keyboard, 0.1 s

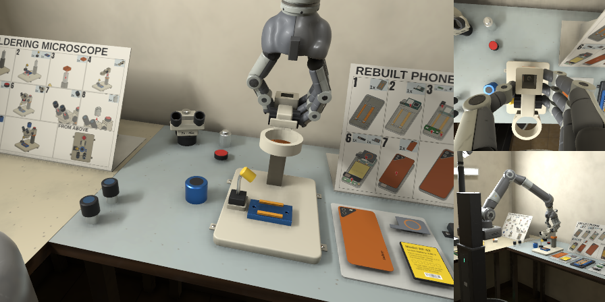R 127 196 566, 7 97 22, 98 -2 -21, 40, tips 0 -34 175, 30 29 178, 0 29 178, -30 34 178. Base. Camera 407, 3 47 88, 100 -5 0

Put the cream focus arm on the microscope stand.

> f7 x15
